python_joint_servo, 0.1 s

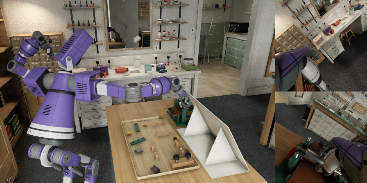R joints 113 107 -84 75 77 -56 33, 315 -754 954, 5 4 -100, 51 -86 0, 25, tips 15 27 124, 24 67 125, 7 68 125, -10 43 56. L joints 146 78 -62 112 84 -114 47, 402 380 1205, 0 0 -100, -94 -34 0, 96, tips 15 12 123, 21 -106 124, 4 -106 125, -13 -107 122. Torso joints 374. Base. Camera -980 -870 1580, 88 30 -37, 32 -95 -2
right.servo_j([1.977, 1.873, -1.463, 1.302, 1.337, -0.978, 0.573])
right.gripper.move(0.025)
right.move_thumb(0.015, 0.027, 0.124)
right.move_index(0.024, 0.067, 0.125)
right.move_middle(0.007, 0.068, 0.125)
right.move_ring(-0.010, 0.043, 0.056)
left.servo_j([2.548, 1.354, -1.090, 1.957, 1.474, -1.990, 0.825])
left.gripper.move(0.096)
left.move_thumb(0.015, 0.012, 0.123)
left.move_index(0.021, -0.106, 0.124)
left.move_middle(0.004, -0.106, 0.125)
left.move_ring(-0.013, -0.107, 0.122)
torso.move(0.374)
base.move(0.000, 0.000, 0.000)

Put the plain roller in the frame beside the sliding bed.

right.servo_j([1.976, 1.876, -1.466, 1.305, 1.339, -0.972, 0.572])
right.gripper.move(0.010)
right.move_thumb(0.019, 0.068, 0.104)
right.move_index(0.021, 0.047, 0.118)
right.move_middle(0.005, 0.045, 0.115)
left.servo_j([2.548, 1.357, -1.090, 1.957, 1.474, -1.989, 0.823])
